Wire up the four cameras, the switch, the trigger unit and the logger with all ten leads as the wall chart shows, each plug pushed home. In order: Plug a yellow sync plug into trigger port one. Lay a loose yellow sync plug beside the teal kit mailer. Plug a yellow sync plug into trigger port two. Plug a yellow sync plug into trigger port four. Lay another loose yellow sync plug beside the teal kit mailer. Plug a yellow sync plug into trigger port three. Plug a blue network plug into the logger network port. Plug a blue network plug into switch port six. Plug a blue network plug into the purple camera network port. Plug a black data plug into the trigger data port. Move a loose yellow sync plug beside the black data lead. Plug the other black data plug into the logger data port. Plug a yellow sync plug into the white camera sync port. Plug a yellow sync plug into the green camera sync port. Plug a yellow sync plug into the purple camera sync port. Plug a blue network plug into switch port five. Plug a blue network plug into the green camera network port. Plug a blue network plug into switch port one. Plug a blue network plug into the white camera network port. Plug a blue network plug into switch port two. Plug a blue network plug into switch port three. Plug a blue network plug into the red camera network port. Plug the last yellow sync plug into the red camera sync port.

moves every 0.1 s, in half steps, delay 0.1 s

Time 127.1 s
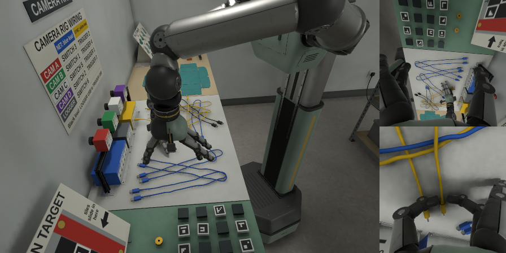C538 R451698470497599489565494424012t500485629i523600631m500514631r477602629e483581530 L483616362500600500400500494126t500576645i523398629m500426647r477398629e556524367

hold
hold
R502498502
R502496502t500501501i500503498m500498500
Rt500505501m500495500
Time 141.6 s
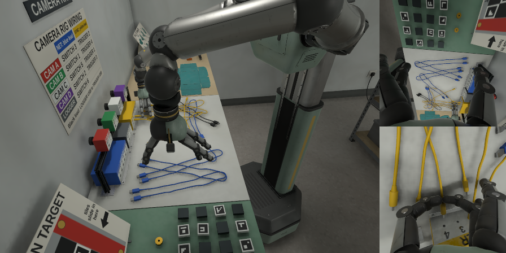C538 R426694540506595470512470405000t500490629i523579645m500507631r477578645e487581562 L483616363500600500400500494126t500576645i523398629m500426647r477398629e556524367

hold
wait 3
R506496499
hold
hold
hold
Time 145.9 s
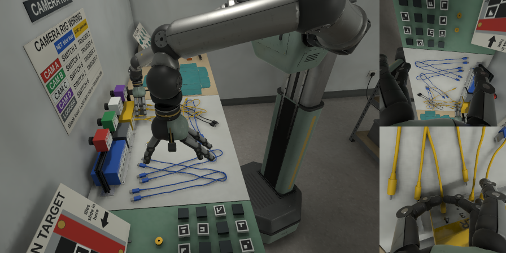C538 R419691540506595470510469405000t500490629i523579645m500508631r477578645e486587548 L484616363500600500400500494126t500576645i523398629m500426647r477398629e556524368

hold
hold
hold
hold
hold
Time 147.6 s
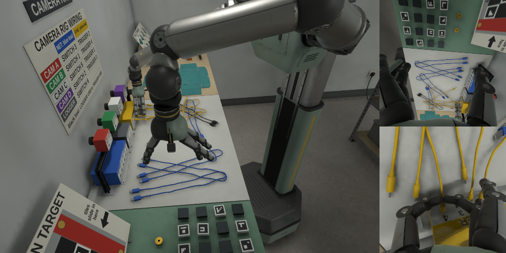C538 R418690540506595470510470405000t500490630i523579645m500507631r477578645e485587548 L483616362500600500400500494126t500576645i523398629m500426647r477398629e556524368

R498494498t500504497m500493496
R500494498t500502499m500497499
R502494498t500499500m500501500
hold
R504492498
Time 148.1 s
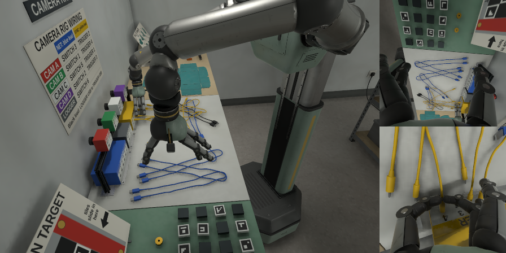C538 R418690539505595470510470405001t500489630i523579645m500508631r477578645e485585551 L483616362500600500400500494126t500576645i523398629m500426647r477398629e556524368

R510478499
R522462499t500498500m500502500
R545452492502496502500t500494499i500504498m500506500r500504498
R561452486504492503500t500496499i500513493r500513493e524460596
R551462471507482507500i500516491r500514492
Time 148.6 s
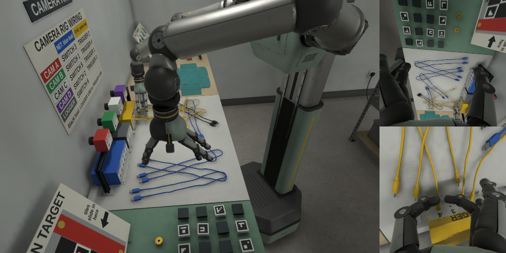C538 R424683538504596471513471405009t500485630i523581644m500512631r477580644e486576565 L483616363500600500400500494126t500576645i523398629m500426647r477398629e556524367

R535480457512474513500i500515490r500513492
R524496451514472514500i500511492r500512491
R521508455514476512500i500508493m500500499r500510492
R516514464509480509500
R513516476507486505500i500502498r500504497
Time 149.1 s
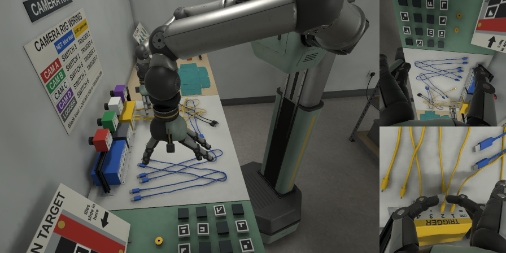C538 R431681529499598481534483407013t500484629i523600631m500514631r477599632e489571574 L483616362500600500400500494126t500576645i523398629m500426647r477398629e556524368

R510510487502492504500i500502498
R505502495t500501500
hold
Ri500503498
hold
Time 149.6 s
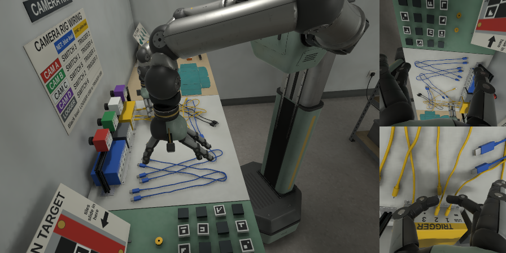C538 R432683526497599484540486410012t500484629i523598633m500514630r477603629e488572572 L483616363500600500400500494126t500576645i523398629m500426647r477398629e556523367

Ri500504496
Ri500503497
hold
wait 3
R502498502
hold
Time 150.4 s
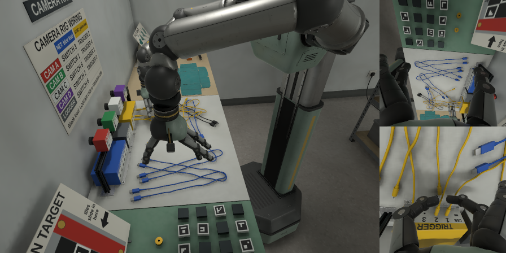C538 R432683526497599484540486410012t500485629i523602629m500514630r477603629e488572572 L483616363500600500400500494126t500576645i523398629m500426647r477398629e556524367

R502498500
hold
hold
R504510516502502500500
R504522530
R503528528500502500500
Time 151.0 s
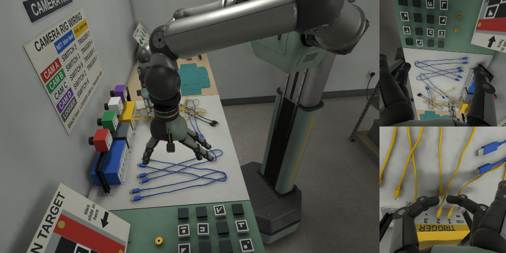C538 R432685528497599484539487409012t500485629i523602629m500514630r477603629e488573572 L483616362500600500400500494126t500576645i523398629m500426647r477398629e556523367

R502528516
R503530506
R504530498
R504520485
R505510477
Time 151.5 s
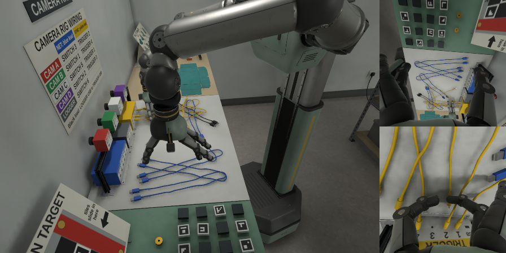C538 R432693531497599484539486409012t500485629i523602629m500514630r477603629e489577571 L483616363500600500400500494126t500576645i523398629m500426647r477398629e556524367

R503508477
R504512481
R503514490
R502516498
hold
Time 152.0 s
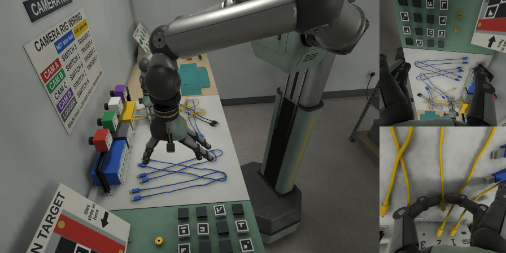C538 R433697526497599484539486409011t500485629i523602629m500514630r477603629e488580567 L483616363500600500400500494126t500576645i523398629m500426647r477398629e556524367

R504502500m500501501
hold
Rt500499501
hold
hold
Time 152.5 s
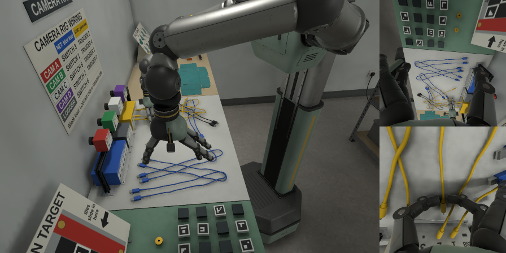C538 R433698526497599484539487409011t500485628i523602629m500514630r477603629e488581566 L483616363500600500400500494126t500576645i523398629m500426647r477398629e556524367

hold
R504498500
Rt500501501m500499501
R502498500t500505500m500495500
hold
Rt500504500m500495500
Rt500504500m500495500
Rm500498500
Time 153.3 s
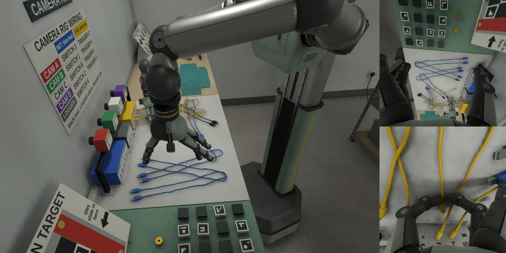C538 R433698526497599484539486409002t500489629i523602629m500509631r477603629e488581566 L483616363500600500400500494126t500576645i523398629m500426647r477398629e556524367

Rt500501499i500499501m500497498
Rt500503498i500496504m500493496r500497502
R502498500500502500500i500494505r500495504
R502498502500506500500i500494505r500494505
R502496502500510500500i500495504r500494505
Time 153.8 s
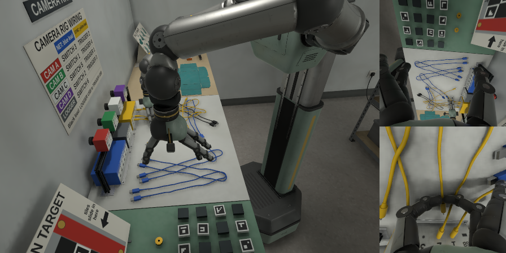C538 R433698526497599484538486409000t500490629i523598633m500508631r477599632e488581566 L483616363500600500400500494126t500576645i523398629m500426647r477398629e556524367

R504496501500512500500i500495504r500494505
R504496501500512500500
R504498501500512500500
R502498504500512500500i500499500r500500499
R502498504500512500500
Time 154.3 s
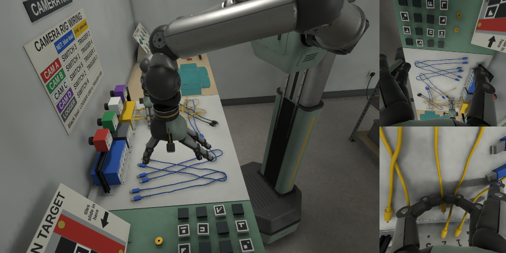C538 R433698527495599484528486405000t500490629i523593637m500508631r477592638e489581568 L483616363500600500400500494126t500576645i523398629m500426647r477398629e556524367

R502496502500512500500i500499501r500499500
R502496502500512500500i500496502r500497502
R504496501500512500500
R504496501500514500500i500499500r500497502
R502496502500514502500i500499500
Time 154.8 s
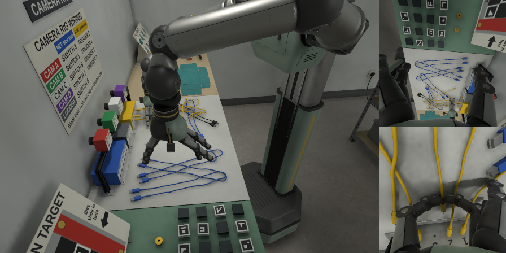C538 R433697527494599485518486403000t500490629i523589639m500508631r477590638e490582570 L483616363500600500400500494126t500576645i523398629m500426647r477398629e556524367

R502498502500512502500
R504498501500512500500
R504496501500512500500
R502496504500512500500
R502496504500512500500
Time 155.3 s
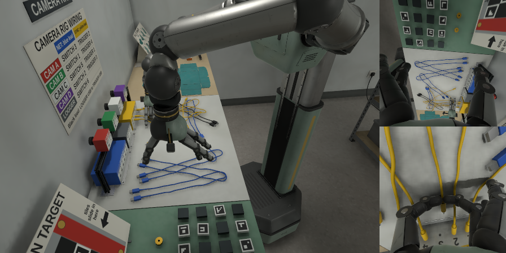C538 R433697528492599486505486401000t500490629i523588639m500508631r477589639e491582571 L483616363500600500400500494126t500576645i523398629m500426647r477398629e556524367

R502494502500512500500
R504494501500512500500
R504494501500512500500e496496497
R504488503500512500500
R505480505500512500500
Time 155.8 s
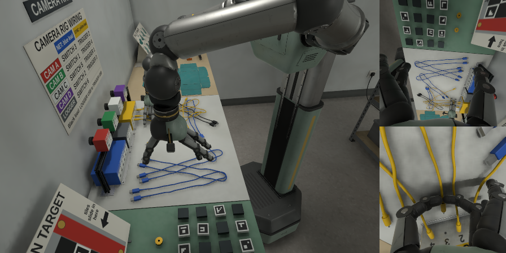C538 R433696529490599487495486401000t500490629i523588639m500508631r477589639e491581573 L483616363500600500400500494126t500576645i523398629m500426647r477398629e556524367

R507472505500512500500
R509466505500510500500
R509464507500510500500
R507464507500510500500
R509468509500510500500
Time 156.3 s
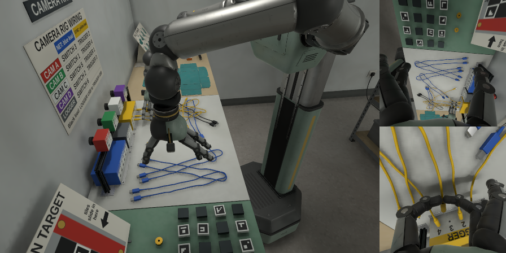C538 R435688530489599488483486402000t500490629i523588639m500508631r477589639e493578578 L483616363500600500400500494126t500576645i523398629m500426647r477398629e556524368

R514472512500512500500
R519476524502520500500
R524478531500526500500
R531482538500530500500
R533484540500532500500
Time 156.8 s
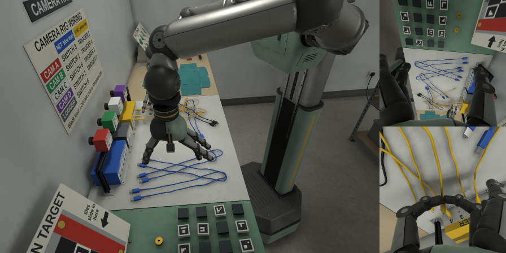C538 R439682536487599490466486407000t500490629i523588639m500508631r477589639e497574586 L483616363500600500400500494126t500576645i523398629m500426647r477398629e556524368

R533486540500532500500
R533488542500532500500
R533490540500532500500
R531494540500532500500
R533496540500532500500
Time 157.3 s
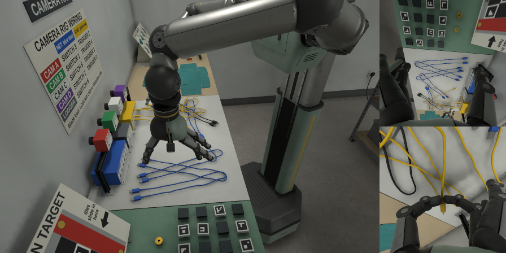C538 R448679548484599495439486422000t500490629i523588639m500508631r477589639e505571596 L483616363500600500400500494126t500576645i523398629m500426647r477398629e556524368

R533500540500532500500
R535502538500532500500
R533504538500532500500
R533506540500532500500
R535506538500532500500
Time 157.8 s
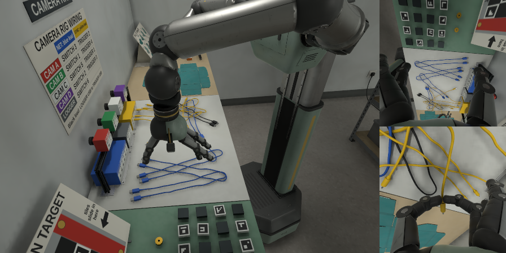C538 R455680558483599499420486441000t500490629i523588639m500508631r477589639e512569603 L483616363500600500400500494126t500576645i523398629m500426647r477398629e556524368

R535512536500530500500
R534518532500528500500
R536530530500528500500
R538536528500526500500
R533536522500522500500
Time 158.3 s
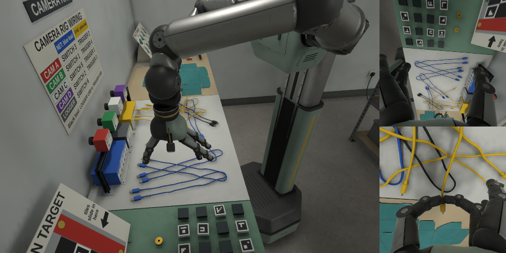C538 R465686568484599504406486469000t500490629i523588639m500508631r477589639e517568608 L483616363500600500400500494126t500576645i523398629m500426647r477398629e556524368

R526532515500520500500
R517530508
R511528505
R504526500e484508488
R502522500e486512488
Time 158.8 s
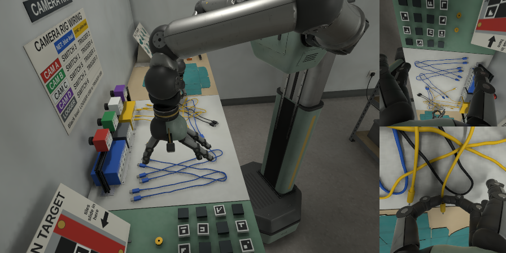C538 R470695572485599506403487479000t500490629i523588639m500508631r477589639e518571607 L483616363500600500400500494126t500576645i523398629m500426647r477398629e556524368

R500512500e493510493
R504504500500502500500i500501500e496504497
Rt500500499i500504498m500497498r500504498
Rt500496499i500510494m500503499r500510493
Rt500493500i500512491m500507500r500512491
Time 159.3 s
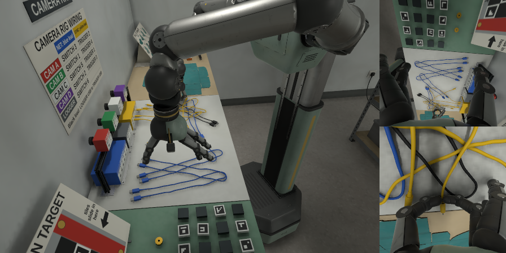C538 R470698572485599506403486480001t500489629i523591638m500508631r477591638e516572606 L483616363500600500400500494126t500576645i523398629m500426647r477398629e556524368

Ri500510492m500508500r500510492
hold
Rr500502498
Rm500501500
hold
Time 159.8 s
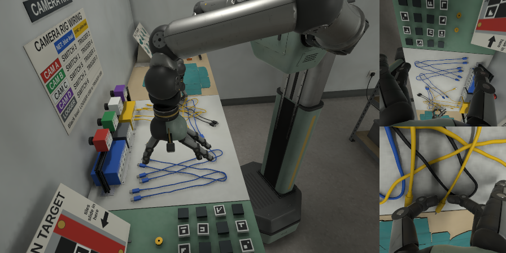C538 R470698572485599506403486480015t500483629i523601631m500516630r477602629e516572606 L483616363500600500400500494126t500576645i523398629m500426647r477398629e556524368

hold
R502494500t500501500m500498500
R502478500t500502499i500501499m500498499r500499501
R502462498t500504499i500499501m500495498r500496504
R504448498t500505498i500495504m500493496r500494505
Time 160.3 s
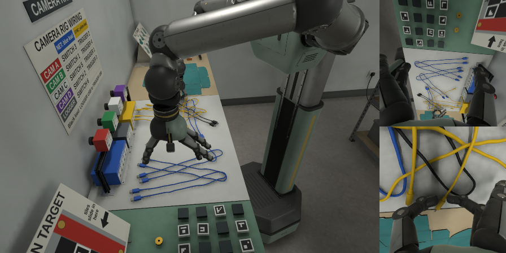C538 R470695572485599506403486480013t500484628i523601631m500514630r477602630e517571607 L483616363500600500400500494126t500576645i523398629m500426647r477398629e556524368

R502442500t500499500i500502498m500500501r500501499
R502450500t500498501m500503502
R502462500
R502478500t500499501
hold
